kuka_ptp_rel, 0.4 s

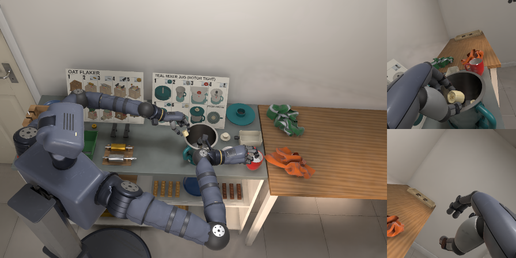R joints 50 79 -53 124 1 -93 89, 527 -507 332, 45 -54 -71, 45 -55 70, 44, tips 15 17 124, 24 76 125, 7 76 125, -10 41 66, -22 39 59. L joints 77 15 -88 86 -126 27 -129, 579 -164 223, 2 -53 -85, -74 56 -37, 12, tips 15 -27 124, 15 -63 126, 7 -45 65, -10 -42 57, -22 -41 53. Torso joints 792. Base. Camera -274 -640 1460, 56 28 -78, 50 -86 5

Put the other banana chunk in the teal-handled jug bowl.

R: PTP_REL {A1 0.04, A2 -0.06, A3 0.01, A4 0.08, A5 -0.03, A6 -0.14, A7 -0.07}
L: PTP_REL {A1 2.55, A2 -15.50, A3 -3.01, A4 -21.53, A5 11.58, A6 -4.82, A7 -9.60}
L: GRIP(0.0)
